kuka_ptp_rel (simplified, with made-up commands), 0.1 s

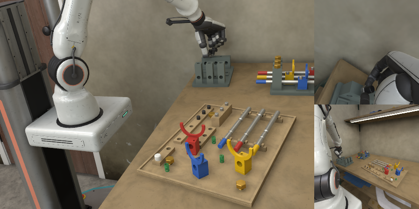R joints -50 18 106 16 23 -55, 447 513 67, 19 -5 -98, 23 97 -1, 5, tips 26 47 154, 26 84 157, 9 62 92, -14 58 82, -31 59 74. Torso joints 429. Base. Camera 766 -903 541, -36 83 -42, 93 34 -13

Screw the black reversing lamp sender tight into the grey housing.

PTP_REL {A1 -0.86, A2 -0.18, A3 0.34, A4 -7.58, A5 -0.87, A6 11.03}
GRIP(0.0)
SET_middle({middle_x 0.0, middle_y 1.0, middle_z -1.0})
SET_ring({ring_x 0.0, ring_y 1.4, ring_z -0.9})
SET_little({little_x -0.1, little_y 0.4, little_z -1.5})
